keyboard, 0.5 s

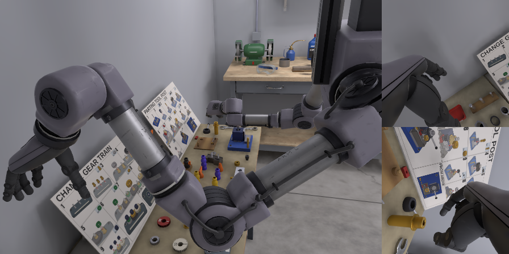R 79 646 1391, 13 64 76, -95 -15 29, 19, tips 15 23 124, 23 70 125, 5 44 74, -11 40 66, -27 38 60. L -277 323 422, 0 100 0, 96 0 -28, 96, tips 15 12 123, 26 -105 124, 5 -106 125, -16 -106 122, -40 -102 103. Base. Camera 759, -4 45 89, 100 8 0

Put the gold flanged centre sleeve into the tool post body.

R> d2 f26 s1
